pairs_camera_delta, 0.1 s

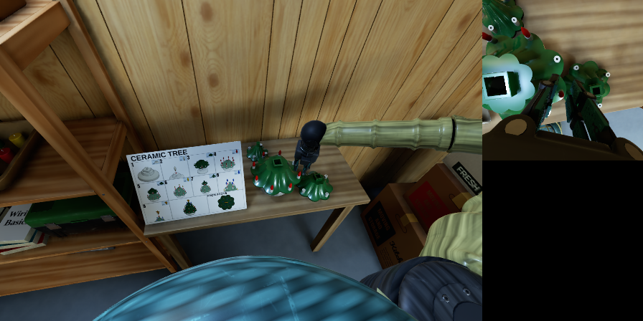R 252 19 913, 6 46 88, 96 21 -17, 24. Base. Head -19 49. Camera 848, 0 -65 -76

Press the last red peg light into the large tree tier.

position x=-29 y=-31 z=-12 rotation rx=-2.6 ry=-1.8 rz=-1.2 grip=-1 | base forward=+0 left=+0 turn_left=+0.0 | head pan=+0.2 tilt=+0.0
